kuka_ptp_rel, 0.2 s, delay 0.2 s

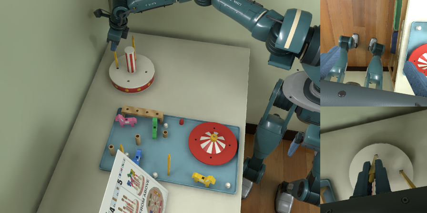R joints 77 114 -97 55 -79 64 17, 86 -836 949, 5 -24 -97, -97 -23 0, 7. L joints 100 8 -85 102 -79 94 -85, 349 -47 1060, 0 0 -100, 0 -100 0, 110. Torso joints 415. Base. Camera 877 -272 1870, -53 -24 -82, -40 91 -1

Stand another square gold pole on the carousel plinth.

R: PTP_REL {A1 0.40, A2 -0.30, A3 -1.15, A4 -0.33, A5 0.45, A6 -0.67, A7 -0.18}
R: GRIP(0.2)
